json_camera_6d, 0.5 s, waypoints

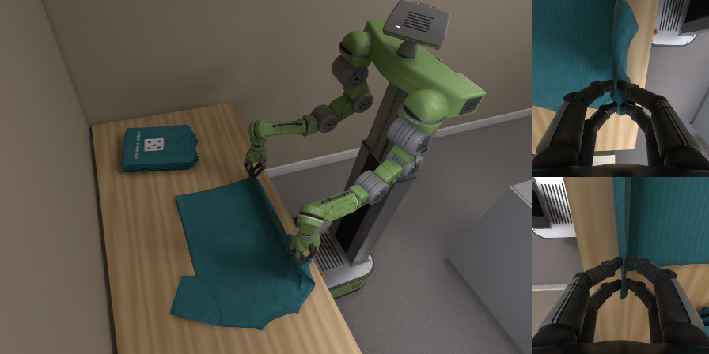R -52 -26 1655, -10 68 73, -92 21 -32, 0, tips 19 -3 147, 18 13 147, -18 12 147, -18 -3 145. L 136 288 1305, -2 65 76, 93 -26 26, 0, tips 19 2 146, 18 -14 147, -18 -6 148, -18 6 145. Base. Camera 2100, 8 -67 -74
{"right": {"position": [-0.052, -0.026, 1.655], "rotation": [0.367, 0.708, -0.604, -0.925, 0.205, -0.321], "gripper": 0.000, "thumb": [0.019, -0.003, 0.147], "index": [0.018, 0.013, 0.147], "middle": [-0.018, 0.012, 0.147], "ring": [-0.018, -0.003, 0.145]}, "left": {"position": [0.136, 0.288, 1.305], "rotation": [-0.367, -0.710, 0.601, 0.930, -0.263, 0.258], "gripper": 0.000, "thumb": [0.019, 0.002, 0.146], "index": [0.018, -0.014, 0.147], "middle": [-0.018, -0.006, 0.148], "ring": [-0.018, 0.006, 0.145]}, "base": [0.000, 0.000, 0.000]}

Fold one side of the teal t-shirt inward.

{"right": {"position": [-0.078, -0.016, 1.650], "rotation": [0.367, 0.707, -0.604, -0.920, 0.182, -0.346], "gripper": 0.000, "thumb": [0.019, 0.025, 0.130], "index": [0.018, -0.026, 0.123], "middle": [-0.018, -0.026, 0.123], "ring": [-0.018, 0.030, 0.122]}, "left": {"position": [0.081, 0.309, 1.295], "rotation": [-0.367, -0.710, 0.601, 0.930, -0.254, 0.267], "gripper": 0.000, "thumb": [0.018, -0.024, 0.129], "index": [0.018, 0.025, 0.123], "middle": [-0.018, 0.033, 0.120], "ring": [-0.018, -0.027, 0.123]}, "base": [-0.001, -0.001, 0.000]}
